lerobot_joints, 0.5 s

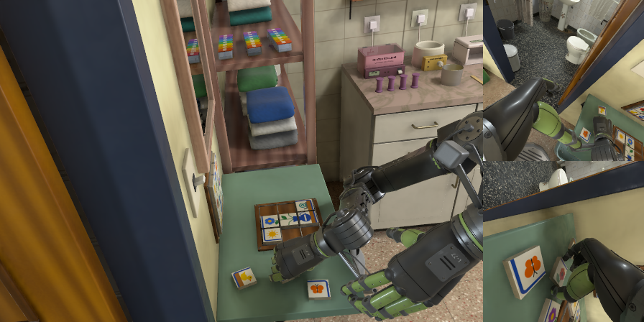R joints 39 33 -52 121 4 -102 21, 480 -204 13, 16 -56 -81, 96 28 0, 37, tips 15 11 124, 15 82 125, 7 43 74, -10 40 66, -21 39 59. L joints 108 39 -71 136 76 -94 155, 389 39 285, 29 -69 -66, -77 -58 27, 96, tips 15 12 123, 21 -106 124, 4 -106 125, -13 -107 122, -28 -104 102. Torso joints 396. Base. Camera 574 415 738, -3 -84 -54, -99 12 -12
{"right_j1.pos": 39.2, "right_j2.pos": 33.3, "right_j3.pos": -51.5, "right_j4.pos": 120.8, "right_j5.pos": 4.2, "right_j6.pos": -102.4, "right_j7.pos": 20.9, "right_grip.pos": 38, "right_thumb_x.pos": 14.7, "right_thumb_y.pos": 11.1, "right_thumb_z.pos": 124.1, "right_index_x.pos": 14.6, "right_index_y.pos": 82.4, "right_index_z.pos": 125.4, "right_middle_x.pos": 6.6, "right_middle_y.pos": 43.4, "right_middle_z.pos": 74.0, "right_ring_x.pos": -9.6, "right_ring_y.pos": 40.2, "right_ring_z.pos": 66.2, "right_little_x.pos": -21.3, "right_little_y.pos": 39.0, "right_little_z.pos": 59.4, "left_j1.pos": 108.3, "left_j2.pos": 39.0, "left_j3.pos": -71.3, "left_j4.pos": 135.5, "left_j5.pos": 75.5, "left_j6.pos": -93.5, "left_j7.pos": 155.0, "left_grip.pos": 100, "left_thumb_x.pos": 15.0, "left_thumb_y.pos": 12.0, "left_thumb_z.pos": 123.1, "left_index_x.pos": 21.1, "left_index_y.pos": -105.6, "left_index_z.pos": 124.2, "left_middle_x.pos": 4.0, "left_middle_y.pos": -106.2, "left_middle_z.pos": 125.3, "left_ring_x.pos": -12.6, "left_ring_y.pos": -106.9, "left_ring_z.pos": 121.5, "left_little_x.pos": -28.2, "left_little_y.pos": -104.4, "left_little_z.pos": 102.2, "t1.pos": 396.5, "forward.pos": 0.0, "left.pos": 0.0, "turn_left.pos": 0.0}

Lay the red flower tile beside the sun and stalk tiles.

{"right_j1.pos": 39.0, "right_j2.pos": 33.4, "right_j3.pos": -51.5, "right_j4.pos": 120.8, "right_j5.pos": 4.2, "right_j6.pos": -102.3, "right_j7.pos": 21.0, "right_grip.pos": 14, "right_thumb_x.pos": 15.7, "right_thumb_y.pos": 23.6, "right_thumb_z.pos": 123.3, "right_index_x.pos": 15.9, "right_index_y.pos": 69.7, "right_index_z.pos": 124.6, "right_middle_x.pos": 6.6, "right_middle_y.pos": 43.4, "right_middle_z.pos": 72.0, "right_ring_x.pos": -9.6, "right_ring_y.pos": 40.2, "right_ring_z.pos": 64.1, "right_little_x.pos": -21.3, "right_little_y.pos": 39.0, "right_little_z.pos": 58.4, "left_j1.pos": 108.3, "left_j2.pos": 39.0, "left_j3.pos": -71.3, "left_j4.pos": 135.5, "left_j5.pos": 75.5, "left_j6.pos": -93.5, "left_j7.pos": 155.0, "left_grip.pos": 100, "left_thumb_x.pos": 15.0, "left_thumb_y.pos": 12.0, "left_thumb_z.pos": 123.1, "left_index_x.pos": 21.1, "left_index_y.pos": -105.6, "left_index_z.pos": 124.2, "left_middle_x.pos": 4.0, "left_middle_y.pos": -106.2, "left_middle_z.pos": 125.3, "left_ring_x.pos": -12.6, "left_ring_y.pos": -106.9, "left_ring_z.pos": 121.5, "left_little_x.pos": -28.2, "left_little_y.pos": -104.4, "left_little_z.pos": 102.2, "t1.pos": 396.4, "forward.pos": 0.0, "left.pos": 0.0, "turn_left.pos": 0.0}
